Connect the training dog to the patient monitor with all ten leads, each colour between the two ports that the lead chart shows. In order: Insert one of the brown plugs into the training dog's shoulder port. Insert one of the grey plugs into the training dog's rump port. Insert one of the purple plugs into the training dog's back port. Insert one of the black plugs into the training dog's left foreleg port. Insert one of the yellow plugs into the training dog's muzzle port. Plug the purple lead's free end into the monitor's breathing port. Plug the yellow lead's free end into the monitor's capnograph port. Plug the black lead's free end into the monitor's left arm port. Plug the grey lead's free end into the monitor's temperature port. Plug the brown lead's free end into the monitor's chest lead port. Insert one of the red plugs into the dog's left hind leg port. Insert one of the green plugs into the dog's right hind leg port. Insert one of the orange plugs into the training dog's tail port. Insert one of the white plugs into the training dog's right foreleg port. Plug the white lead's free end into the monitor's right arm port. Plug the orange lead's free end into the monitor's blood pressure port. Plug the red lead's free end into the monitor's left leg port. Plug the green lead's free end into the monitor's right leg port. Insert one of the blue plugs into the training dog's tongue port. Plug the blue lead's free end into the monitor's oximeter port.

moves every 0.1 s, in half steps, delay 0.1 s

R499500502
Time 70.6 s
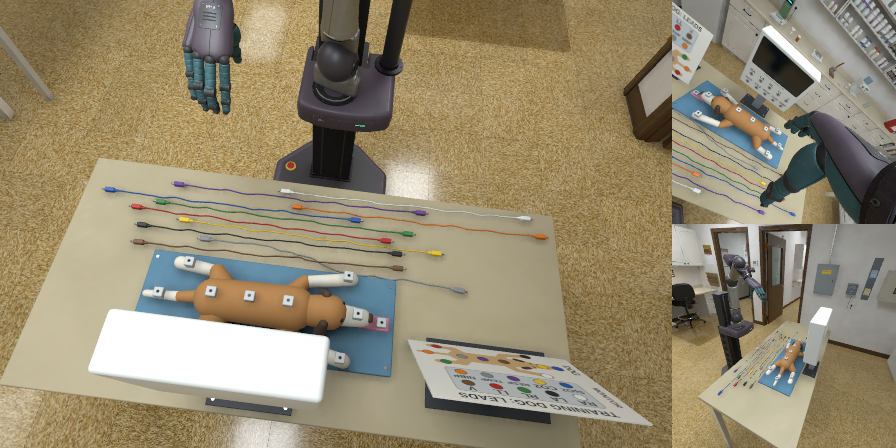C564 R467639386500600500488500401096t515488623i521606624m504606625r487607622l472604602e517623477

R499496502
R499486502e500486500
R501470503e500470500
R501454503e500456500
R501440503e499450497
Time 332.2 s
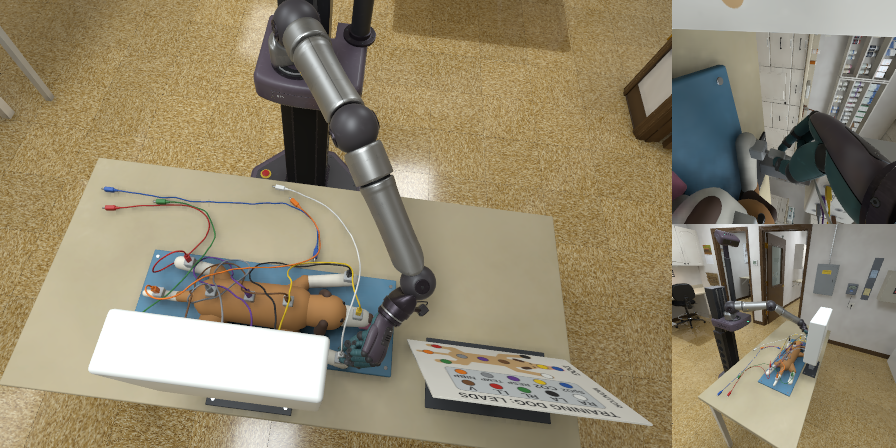C564 R524743287420559491506493400001t516535624i516558625m507545563r490543556l478542551e524668387

Rt504533484i507467482m500500501
R497506505t505534483i507466481m499500500
R496508507m500500499
R496514511l500500499
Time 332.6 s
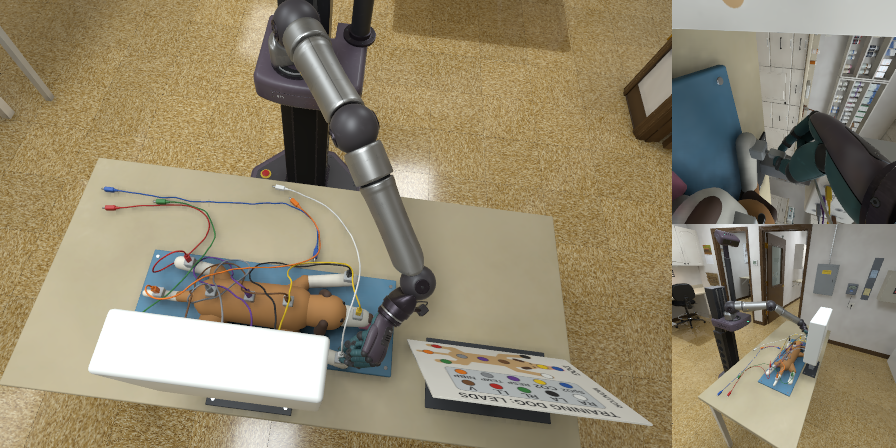C564 R524743287420559491506492400000t516536624i516557625m506545563r490543556l478542552e524668387

R494518515e508502502
R493520517
R493522517
R493522512
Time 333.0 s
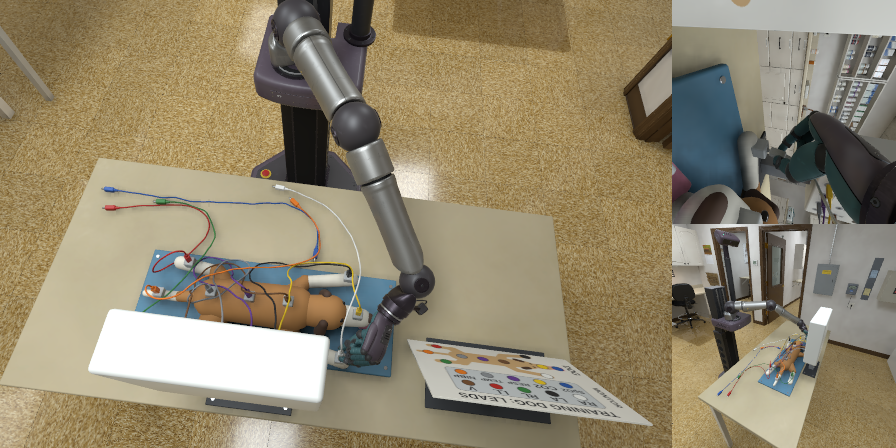C564 R523744288420559490506491401000t516537623i516559626m507545563r490543556l478542551e525667387

R493524508t504531485
R495524504t503532484
R496524500
hold
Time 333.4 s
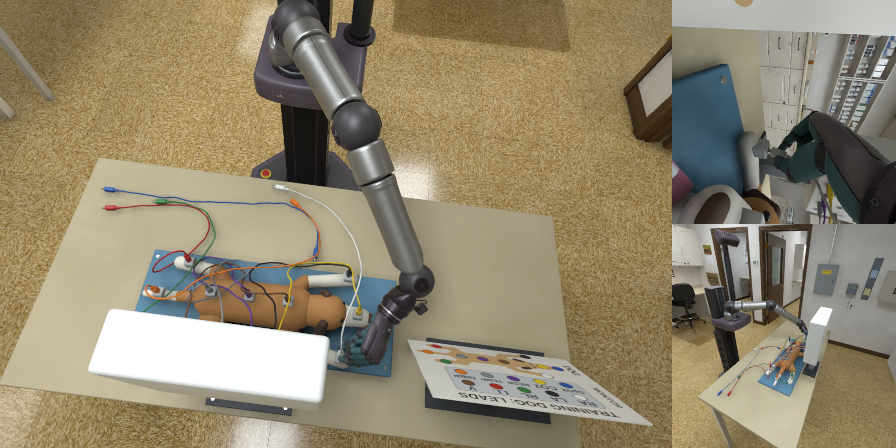C564 R524744288420559490506491401000t514538623i516559626m507545563r490543556l478542551e525668387

hold
R493516505
hold
hold
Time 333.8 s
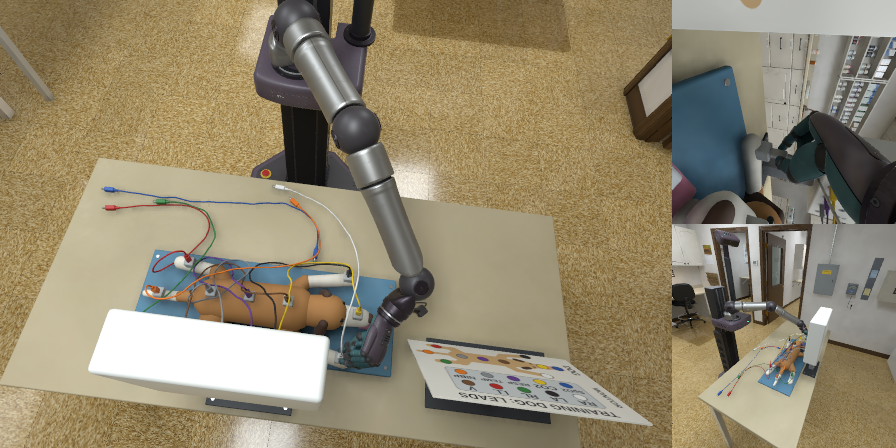C564 R524746287420559491506492400000t513538623i516559626m507545563r490543556l478542551e525669387

hold
R494506506
R495500504
R495496504
R496492503
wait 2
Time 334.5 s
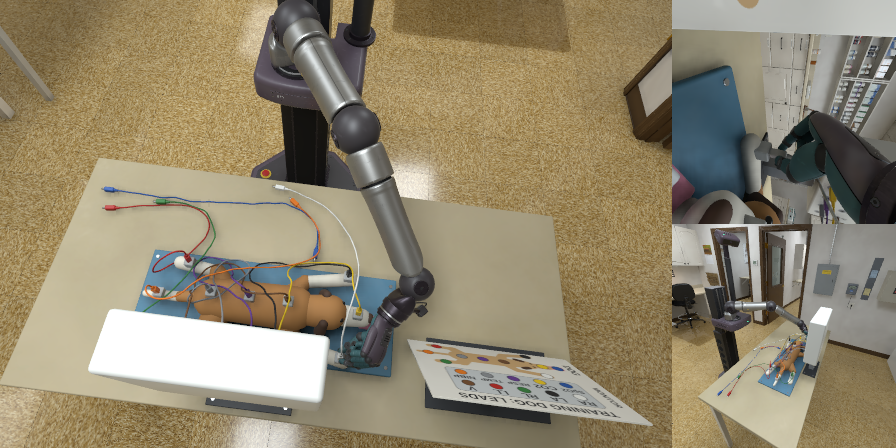C564 R524745287420559491506493400000t514538623i516559626m507545563r490543556l478542551e525669387

hold
Rt502517493i503481492
Rt499500500i500499500
Rt500498500i500502500
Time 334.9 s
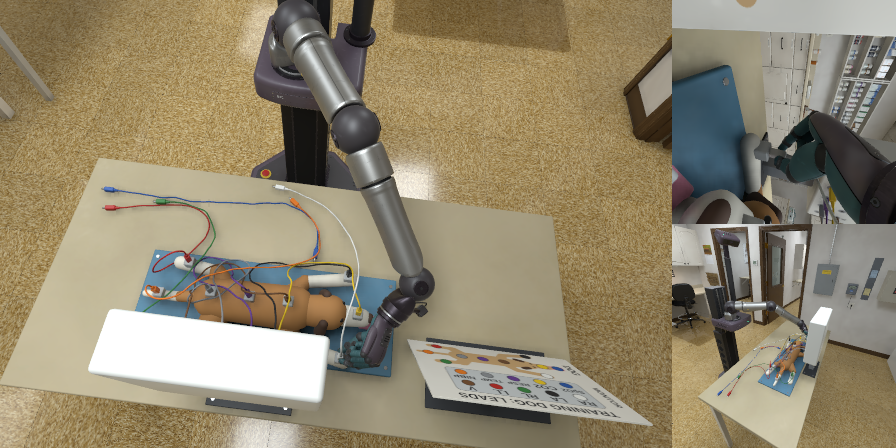C564 R524745287420559491506493400000t514537623i516559626m507545563r490543556l478542551e525669387

Rt500496500i500504500
Rt500493500i499506499m500500502r500499502l500499501
R498498503t500492500i499506499m500500504r500498506l501497503
Rt500495501i499503500m500499504r500499504l501499504
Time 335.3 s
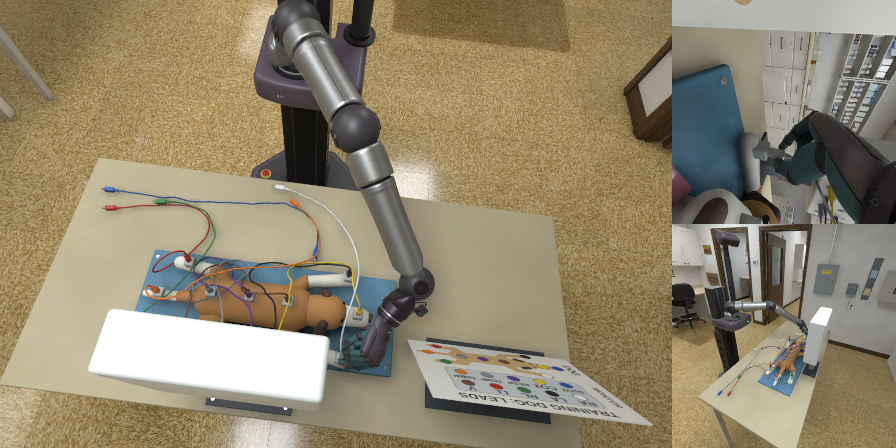C564 R523745287420559491505493400010t514530624i515565625m507545565r490542558l478541552e525668387

Ri500501500m500499507r500497504l501499503
R507494504500498500500i500499500m500500504r500498504l501499505
R524486506500496500500t501500500m499501504r500499505
R539478508500492500500m499500502l500500504
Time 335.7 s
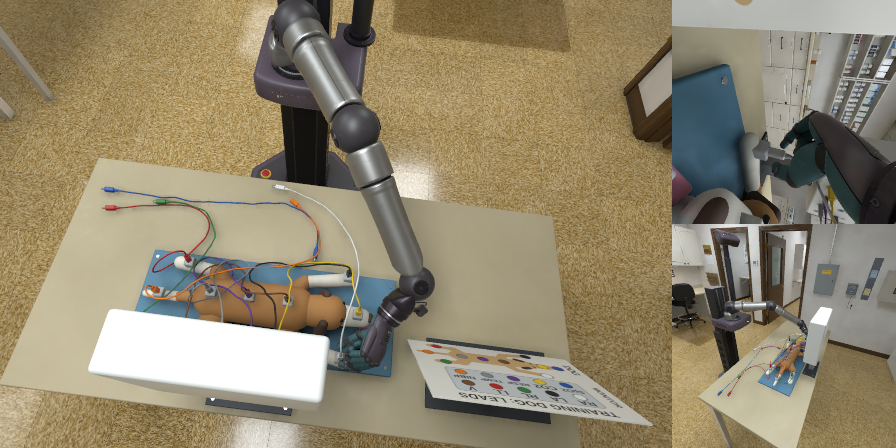C564 R525744287420559491506493400013t514528625i515566625m507544570r490540564l479539558e525668387

R549470511500490500500m500500502l500500502
R554456514499492497500m500500502
R563434519497494496500m500500502
R552412526493506487500
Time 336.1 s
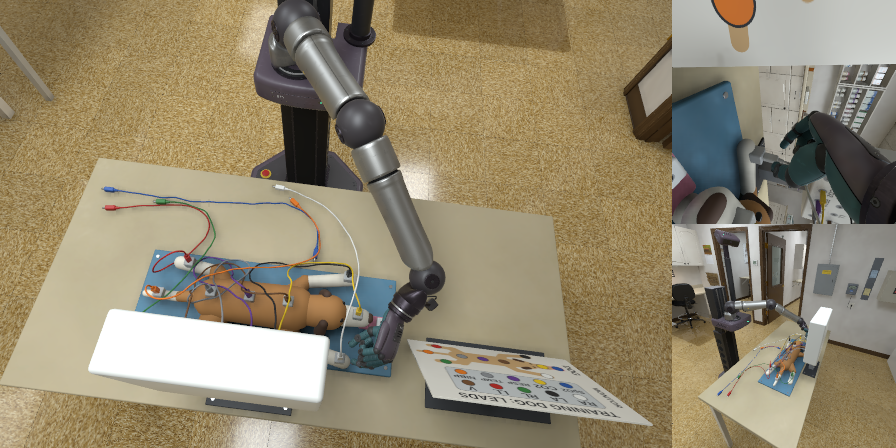C564 R534738289421560487511492401012t515528624i515566625m506544573r490540566l479539559e528663389

R521396532489526474500
R489388537486546460500m500500501
R464388537484558455500
R454394541483564452500
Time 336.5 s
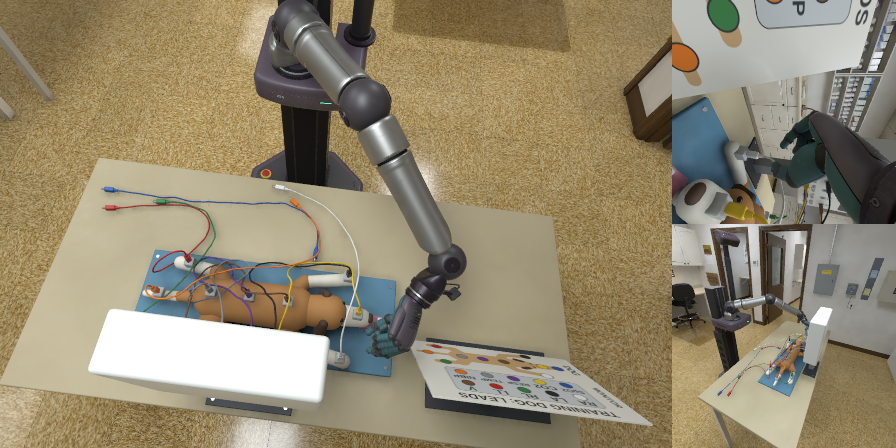C564 R536723294429570494494486401012t515528624i515566625m506544574r490540566l479539559e525649391

R449400543481566451500e458424513
R448416553480568454500
R448440565478568458500
R449464579477570462500
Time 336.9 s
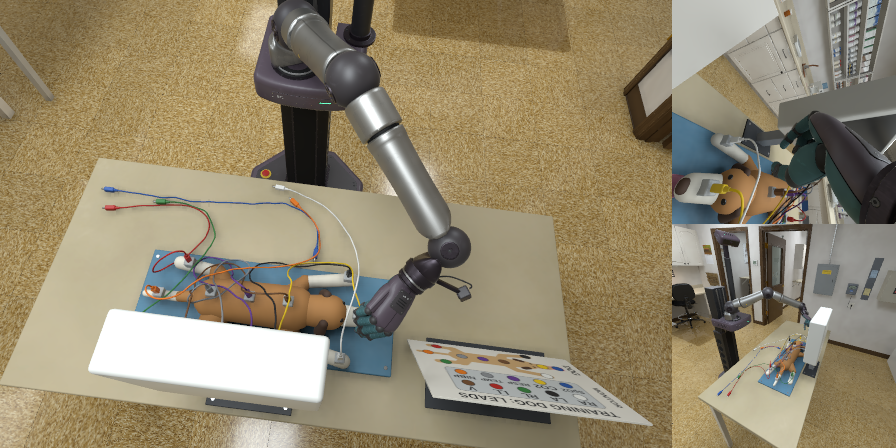C564 R529709301451587508455482413012t515528624i515566625m506544574r490540566l479539559e518635394

R449482588477572467500
R448492594476574469500
R448496597475576470500
R450496598475576475500
